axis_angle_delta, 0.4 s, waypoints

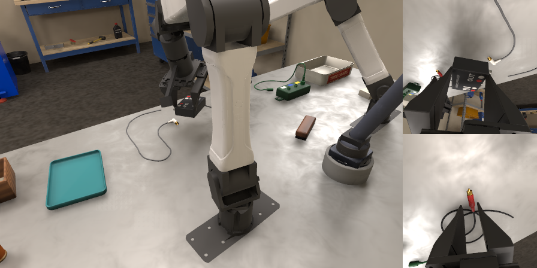R 380 -3 29, 5 13 -99, 50 85 14, 26. L 373 194 97, 18 -33 -93, 86 50 -1, 59. Camera -179 548 437, 67 -49 -56, -61 -79 -4

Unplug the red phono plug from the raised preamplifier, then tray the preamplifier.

right position: -0.7 -2.6 6.6; rotation: 0.47 -0.88 0.06 3.0
left position: 0.7 9.0 0.4; rotation: -0.05 -0.14 0.99 9.1; gripper: 4.9
